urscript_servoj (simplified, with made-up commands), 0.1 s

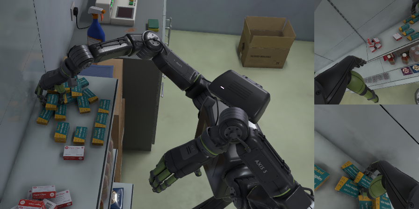R joints 130 29 -115 64 96 -72 44, 635 -230 1280, 6 1 -100, 98 -19 5, 38, tips 15 20 124, 24 73 125, 6 73 125, -10 40 66, -22 39 59. L joints 0 138 55 82 125 -100 31, 327 275 1470, 0 0 -100, -100 0 0, 96, tips 15 12 123, 21 -106 124, 4 -106 125, -13 -107 122, -28 -104 102. Torso joints 460. Base. Camera 559 797 2302, -21 -67 -72, -97 22 8
right: servoj([2.2717, 0.5081, -2.0035, 1.1135, 1.6821, -1.2504, 0.7618])
right: rq_move(154)
right: set_thumb([0.015, 0.020, 0.124])
right: set_index([0.024, 0.073, 0.125])
right: set_middle([0.006, 0.073, 0.125])
right: set_ring([-0.010, 0.040, 0.066])
right: set_little([-0.022, 0.039, 0.059])
left: servoj([-0.0083, 2.4023, 0.9549, 1.4268, 2.1858, -1.7388, 0.5343])
left: rq_move(0)
left: set_thumb([0.015, 0.012, 0.123])
left: set_index([0.021, -0.106, 0.124])
left: set_middle([0.004, -0.106, 0.125])
left: set_ring([-0.013, -0.107, 0.122])
left: set_little([-0.028, -0.104, 0.102])
set_torso([0.460])
set_base([0.000, 0.000, 0.0000])

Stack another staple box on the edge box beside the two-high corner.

right: servoj([2.2697, 0.5053, -2.0022, 1.1060, 1.6823, -1.2504, 0.7572])
right: rq_move(203)
right: set_thumb([0.015, 0.023, 0.124])
right: set_index([0.024, 0.068, 0.125])
right: set_middle([0.006, 0.068, 0.125])
right: set_little([-0.021, 0.039, 0.058])
left: servoj([-0.0092, 2.4028, 0.9548, 1.4260, 2.1857, -1.7384, 0.5340])
